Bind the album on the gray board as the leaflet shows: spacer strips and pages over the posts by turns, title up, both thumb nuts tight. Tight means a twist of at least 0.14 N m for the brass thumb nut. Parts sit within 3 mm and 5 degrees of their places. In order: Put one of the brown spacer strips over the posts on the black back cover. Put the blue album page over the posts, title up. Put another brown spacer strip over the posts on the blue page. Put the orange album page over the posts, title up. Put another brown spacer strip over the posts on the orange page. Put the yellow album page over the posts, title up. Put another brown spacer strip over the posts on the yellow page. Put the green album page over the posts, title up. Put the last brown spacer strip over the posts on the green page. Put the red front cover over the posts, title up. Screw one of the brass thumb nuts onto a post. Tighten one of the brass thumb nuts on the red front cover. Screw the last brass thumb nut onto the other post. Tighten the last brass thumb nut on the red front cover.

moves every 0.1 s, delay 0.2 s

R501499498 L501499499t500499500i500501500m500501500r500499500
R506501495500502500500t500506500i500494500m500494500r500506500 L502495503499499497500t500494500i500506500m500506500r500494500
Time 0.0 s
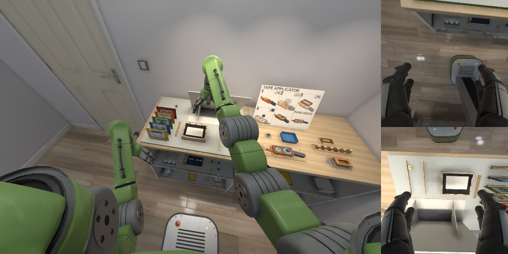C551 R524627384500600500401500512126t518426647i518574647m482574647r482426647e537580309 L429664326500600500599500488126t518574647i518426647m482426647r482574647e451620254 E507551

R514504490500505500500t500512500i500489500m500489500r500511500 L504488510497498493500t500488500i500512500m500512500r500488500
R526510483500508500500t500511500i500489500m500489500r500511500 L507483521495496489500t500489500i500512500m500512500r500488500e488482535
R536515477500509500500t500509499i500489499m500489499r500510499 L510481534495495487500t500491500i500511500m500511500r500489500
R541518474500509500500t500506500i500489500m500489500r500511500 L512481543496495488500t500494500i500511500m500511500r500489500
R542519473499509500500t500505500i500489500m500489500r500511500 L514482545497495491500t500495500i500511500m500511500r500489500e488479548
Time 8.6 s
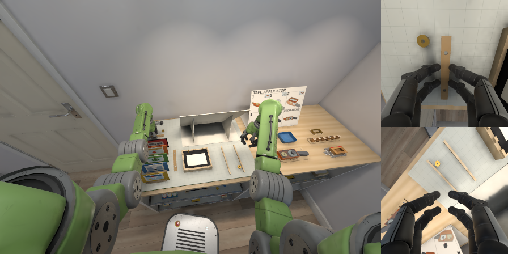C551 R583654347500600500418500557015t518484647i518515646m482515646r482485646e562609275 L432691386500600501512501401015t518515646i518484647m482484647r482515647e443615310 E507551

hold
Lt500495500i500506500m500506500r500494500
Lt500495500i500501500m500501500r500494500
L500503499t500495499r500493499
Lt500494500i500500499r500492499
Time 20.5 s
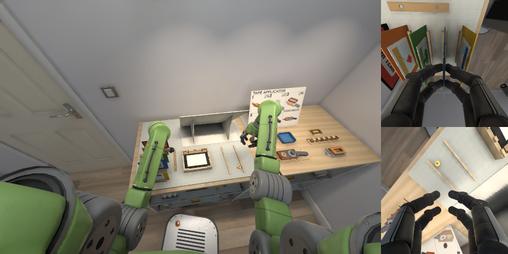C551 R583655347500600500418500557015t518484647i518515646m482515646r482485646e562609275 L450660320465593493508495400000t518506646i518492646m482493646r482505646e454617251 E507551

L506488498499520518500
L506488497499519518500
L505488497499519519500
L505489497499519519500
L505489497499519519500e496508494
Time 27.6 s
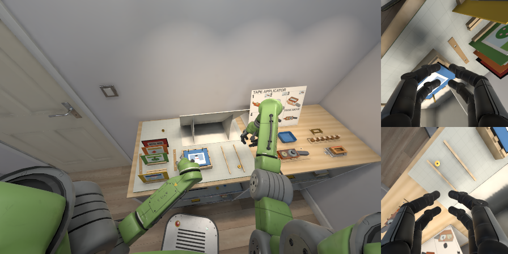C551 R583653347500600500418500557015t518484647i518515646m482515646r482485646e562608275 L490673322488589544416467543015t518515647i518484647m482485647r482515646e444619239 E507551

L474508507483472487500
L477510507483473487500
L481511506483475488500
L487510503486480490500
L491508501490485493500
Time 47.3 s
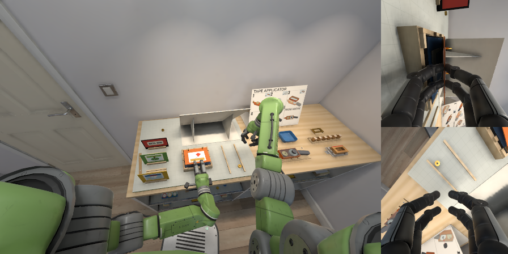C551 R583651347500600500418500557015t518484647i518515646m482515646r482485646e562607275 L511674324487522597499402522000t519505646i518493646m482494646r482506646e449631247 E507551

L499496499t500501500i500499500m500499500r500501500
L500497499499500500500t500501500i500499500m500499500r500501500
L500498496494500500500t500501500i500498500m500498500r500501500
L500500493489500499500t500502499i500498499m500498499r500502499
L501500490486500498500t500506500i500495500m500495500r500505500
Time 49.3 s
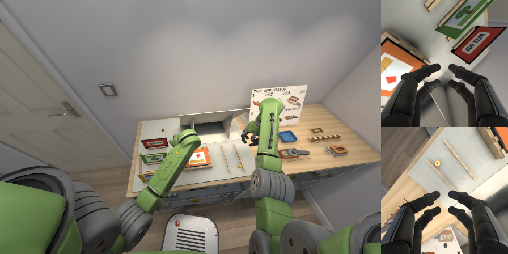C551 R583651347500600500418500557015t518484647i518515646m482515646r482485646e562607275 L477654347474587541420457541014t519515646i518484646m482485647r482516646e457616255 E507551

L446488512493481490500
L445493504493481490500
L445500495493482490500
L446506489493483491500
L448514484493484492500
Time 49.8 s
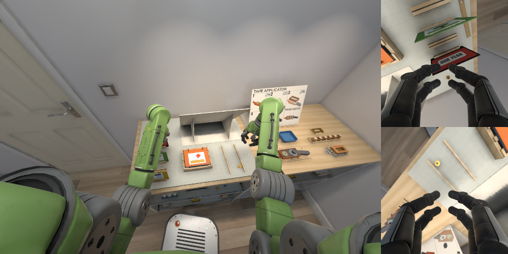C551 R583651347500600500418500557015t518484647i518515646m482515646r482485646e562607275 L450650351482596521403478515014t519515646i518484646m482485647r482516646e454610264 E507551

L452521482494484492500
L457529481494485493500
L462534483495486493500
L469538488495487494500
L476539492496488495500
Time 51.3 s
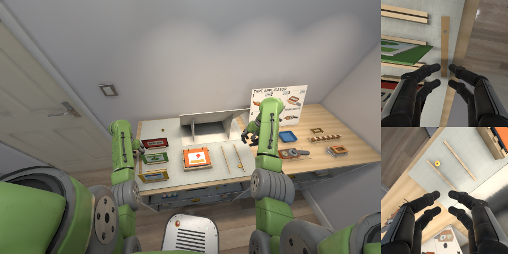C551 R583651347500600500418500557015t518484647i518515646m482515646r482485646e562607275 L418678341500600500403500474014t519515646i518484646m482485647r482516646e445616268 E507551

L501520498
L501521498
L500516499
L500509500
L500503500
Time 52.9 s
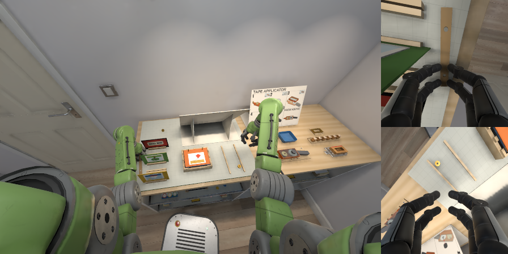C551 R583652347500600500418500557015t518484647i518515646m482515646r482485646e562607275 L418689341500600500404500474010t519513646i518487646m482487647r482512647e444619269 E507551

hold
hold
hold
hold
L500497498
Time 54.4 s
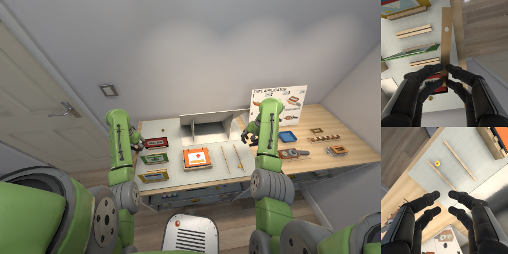C551 R583652347500600500418500557015t518484647i518515646m482515646r482485646e562607275 L428654343501600507402500520002t519508645i518490646m482489646r482511646e447609267 E507551

L551482509504536502500
L555495508503532502500
L556505507502527501500
L556512505502523501500
L555515503501520501500
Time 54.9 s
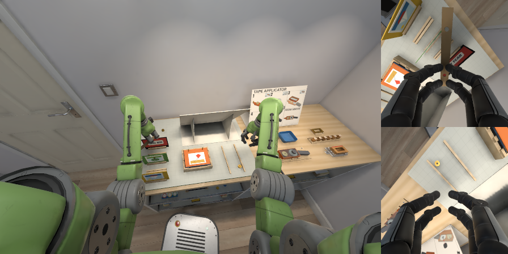C551 R583652347500600500418500557015t518484647i518515646m482515646r482485646e562607275 L453644348504599511432494573003t519509646i518490646m482489646r482511646e453610269 E507551

L554517502500517502500
L554519501500515502500
L554520500499513501500
L553520500499512501500
L552521500498511501500
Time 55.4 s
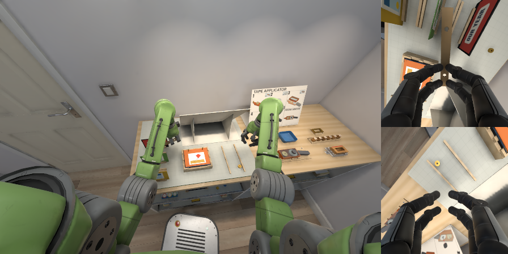C551 R583652347500600500418500557015t518484647i518515646m482515646r482485646e562607275 L482653350503599510460492591003t519509646i518490646m482489646r482511646e461615273 E507551

L552522499497510501500
L549521499497509501500
L544520499497508501500
L535516500496507501500
L525512500496506501500
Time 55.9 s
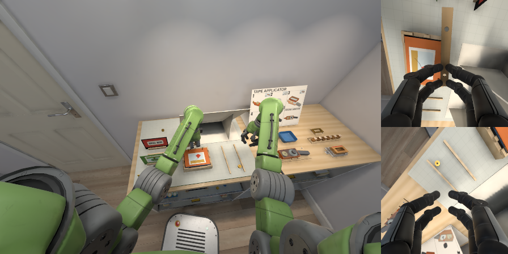C551 R583652347500600500418500557015t518484647i518515646m482515646r482485646e562607275 L509664350501600504478496598003t519509646i518490646m482489646r482511646e472615281 E507551

L513506500
hold
hold
hold
hold
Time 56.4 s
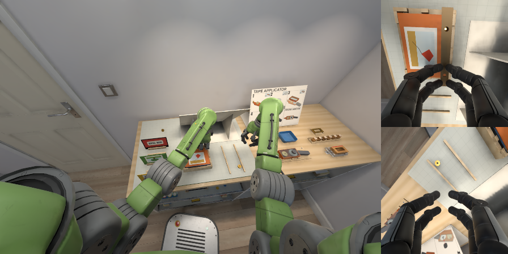C551 R583652347500600500418500557015t518484647i518515646m482515646r482485646e562607274 L518669350500600499485501599003t519509646i518490646m482489646r482511646e477614285 E507551

hold
L499501499501501499500
L498503498
L498505498
L498505498
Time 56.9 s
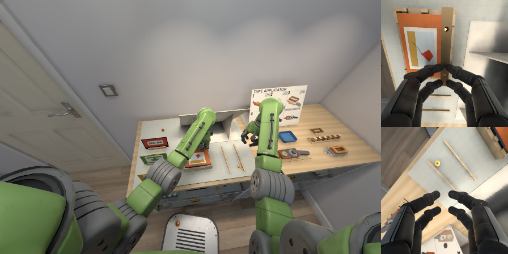C551 R583652347500600500418500557015t518484647i518515646m482515646r482485646e562607275 L518669350501600500486500599003t519509646i518490646m482489646r482511646e476615284 E507551

L499505499
L499506499
L499506500
L499505499
L499505499
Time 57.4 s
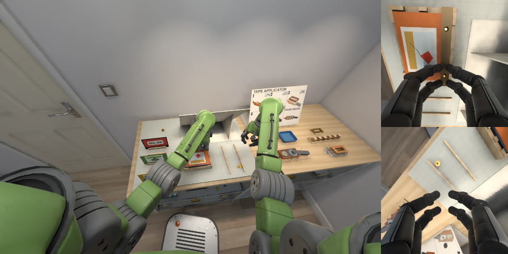C551 R583652347500600500418500557015t518484647i518515646m482515646r482485646e562607275 L518672350501600500486500599003t519509646i518490646m482489646r482511646e476616284 E507551

L499506499
L499508499
L499500500
hold
hold
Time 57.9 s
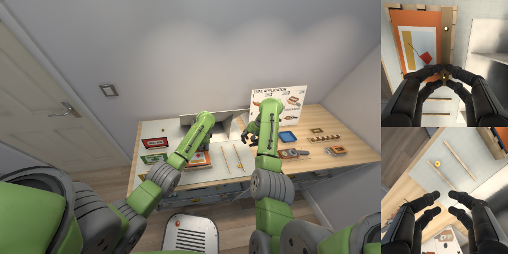C551 R583652347500600500418500557015t518484647i518515646m482515646r482485646e562607276 L518673351501600501486499599003t519509646i518490645m482490646r482511646e476617286 E507551

L499500498
L499500498
hold
hold
L499502498
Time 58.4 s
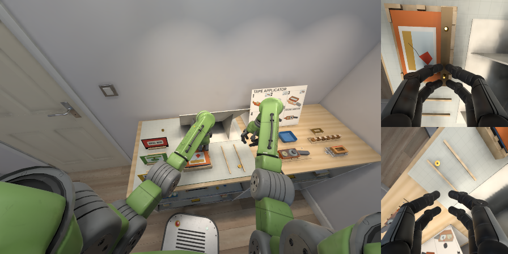C551 R583652347500600500418500557015t518484647i518515646m482515646r482485646e562607275 L518673350501600500486500599003t519508645i518490646m482489646r482511646e476617285 E507551

L499504498
L499506499
L499509499
L499500500500500500500
L499500499
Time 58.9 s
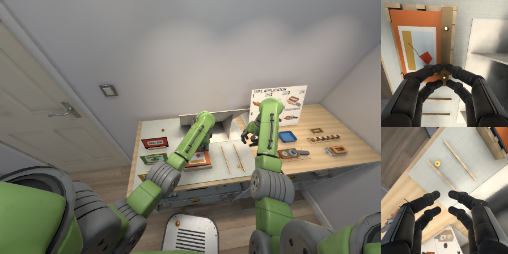C551 R583652347500600500418500557015t518484647i518515646m482515646r482485646e562607276 L518673351501600501486499599003t519509645i518490645m482490645r482511646e476617285 E507551

hold
hold
hold
hold
R499499498500501500500 L499498499
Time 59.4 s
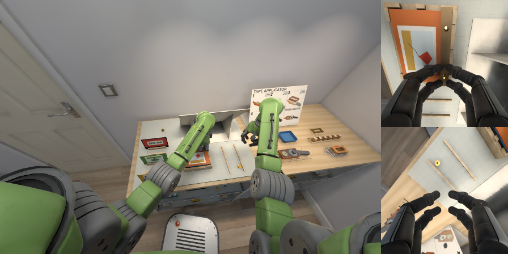C551 R583652347500600500418500557015t518484647i518515646m482515646r482485646e562607274 L518674350501600501486500599003t519508645i518490646m482489646r482511646e476617284 E507551

R499499499500508500500 Lt500498499i500505498m500506498r500494498
R500498499500518500500 L499498499t500502500i500501499m500501499r500499499
R501495499500529500500 L499498499t500506501i500496500m500497500r500503500
R501494498500537500500 L499497499t500507501i500495501m500495501r500505501
R502493498500540500500 L499492499i500495501m500495501r500505501
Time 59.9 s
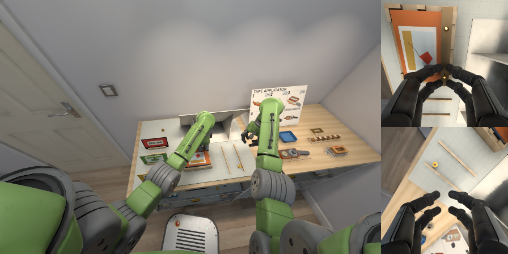C551 R583651347499600500434500575015t518484647i518515646m482515646r482485646e562605274 L518673350501600501486499599005t519510646i518489645m482489645r482511646e476617284 E507551

R502493497500541500500 L497487499500499500500i500497501r500503501
R503493497500541500500e502495501 L486481500502494498500r500501500
R503494497500541500500e502498502 L472478502504489496500e492500496
R503493497500541500500e502499502 L459478503504487496500e478502488
R503493497500541500500 L452480504503487496500
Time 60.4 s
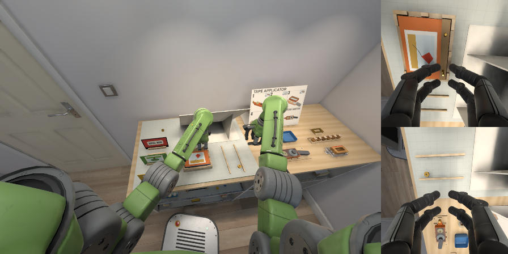C551 R585648346499600500503500600015t518484647i518515646m482515646r482485646e562601274 L512666351503600504478497597015t519516646i518485646m482484647r482515647e472616282 E507551

R503494497499541500500e502499503 L450483506501488497500
R503494498499541500500e502502504 L449486509500489498500
R504494499500541500500e502499502 L450487512499490500500e491498502
R504495498500541499500e501498500 L451487514498490501500
R504495497500541500500 L455488514496490503500
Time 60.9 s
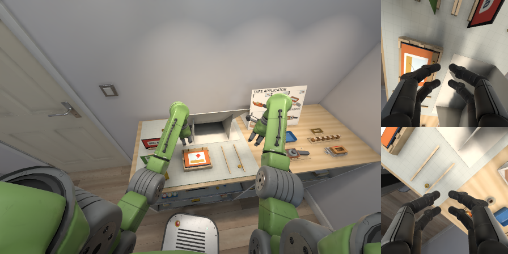C551 R587645346499600500571501571015t518485647i518515646m482515646r482485646e564600274 L487657355507599508457496590015t519516646i518485646m482484647r482515647e462616279 E507551

R503495497500541500500e502500502 L459488514495491504500
R502496497500539500500 L467490511495491504500
R501497498500535500500e501500502 L476492508496492504500
R501497498499529500500e501501502 L487495503498495503500e498488509
R501498498499521500500 L495498500
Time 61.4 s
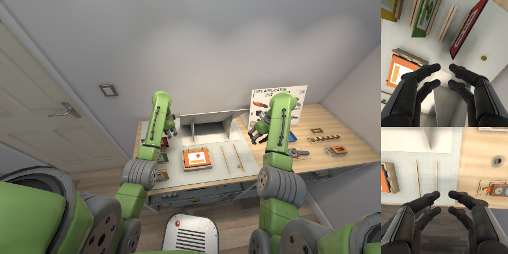C551 R589643345499600500600501507015t518485647i518515646m482515646r482485646e564599273 L467652362501600500443501582015t519516646i518485646m482484647r482516647e457609287 E507551

R500499498500511500500
hold
hold
hold
hold
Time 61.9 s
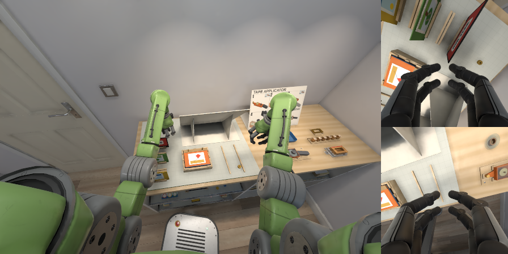C551 R589644344499600500599501487015t518485647i518515646m482515646r482485646e564600274 L466652362500600500442500581015t519516646i518485646m482484647r482516647e457608287 E507551

hold
R500497499 L500497499
R500490499e500491502 L500490499e500490502
R500481499e500482501 L500482499e500481502
R499475498e500477501 L499476498500500500500e500476502
R499477498e500478501 L499477498e500477502
R499481499e500482502 L499481499e500481502
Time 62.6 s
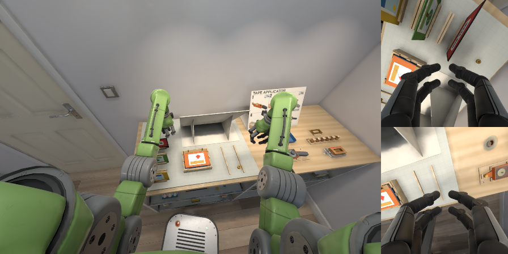C551 R589643344499600500599501488015t518485647i518515646m482515646r482485646e564598273 L466652362500600500442500581015t519516646i518485646m482484647r482516647e457606287 E507551

R500489499e500490503 L500490499
R500497499e500498502
Re500500502 L500499499
hold
hold
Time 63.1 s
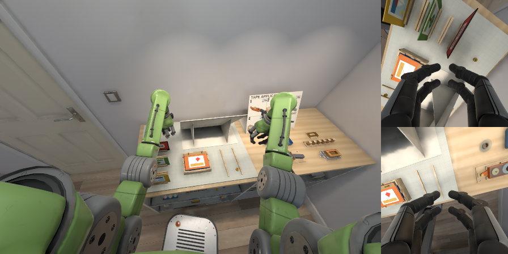C551 R589643344499600500599501488015t518485647i518515646m482515646r482485646e565600274 L466652362500600500442500581015t519516646i518485646m482484647r482516647e457607287 E507551

hold
B499499502
B498497508
B496494515
B494490523
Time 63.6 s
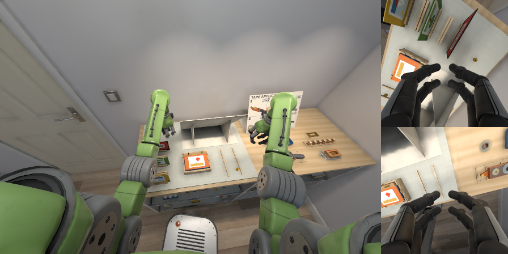C551 R589643344499600500599501488015t518485647i518515646m482515646r482485646e565600273 L466652362500600500442500581015t519516646i518485646m482484647r482516647e457607287 E507551

B492487530
B491484537
B489481543
B487478550
B486476556
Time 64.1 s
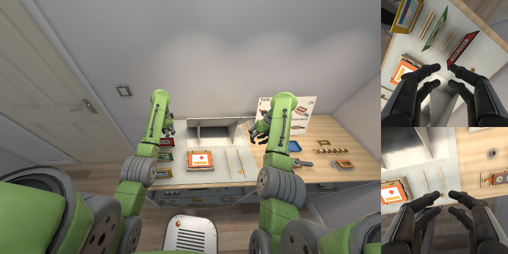C551 R589643344499600500599501488015t518485647i518515646m482515646r482485646e565600273 L466652362500600500442500581015t519516646i518485646m482484647r482516647e458607287 E507551

B485474562
B484472566
B483469571
B482467575
B481466578
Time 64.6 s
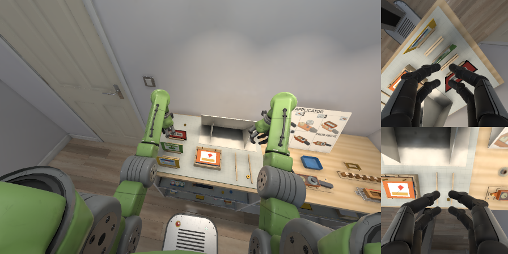C551 R589643344499600500599501488015t518485647i518515646m482515646r482485646e565600274 L466652362500600500442500581015t519516646i518485646m482484647r482516647e458607287 E507551

B480465581
B480463584
B480462586
B480462586
B480462587
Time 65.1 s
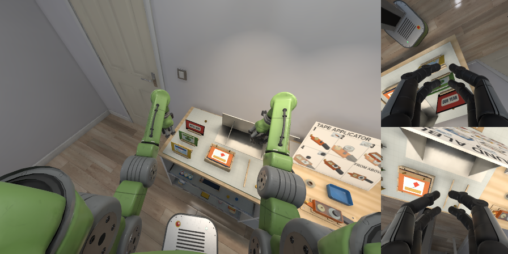C551 R589643345499600500599501488015t518485647i518515646m482515646r482485646e565600274 L466652362500600500442500581015t519516646i518485646m482484647r482516647e458607288 E507551

B480463586
B480463585
B480464583
B480464582
B481466578
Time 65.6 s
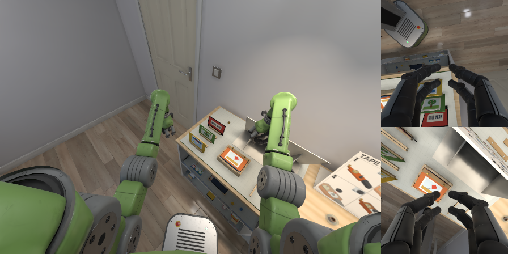C551 R589643345499600500599501488015t518485647i518515646m482515646r482485646e565600274 L466652362500600500442500581015t519516646i518485646m482484647r482516647e457607288 E507551

B482467575
B483469571
B484472566
B485474561
B486476556
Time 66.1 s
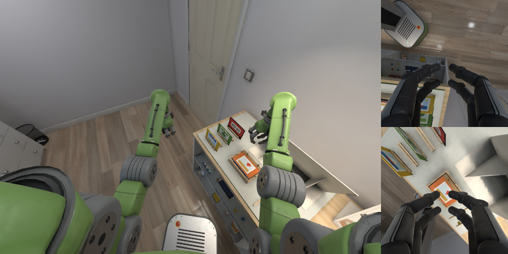C551 R589643345499600500599501488015t518485647i518515646m482515646r482485646e564600274 L466652362500600500442500581015t519516646i518485646m482484647r482516647e457607288 E507551

B488478550
B489482544
B491485537
B492487530
B494490522
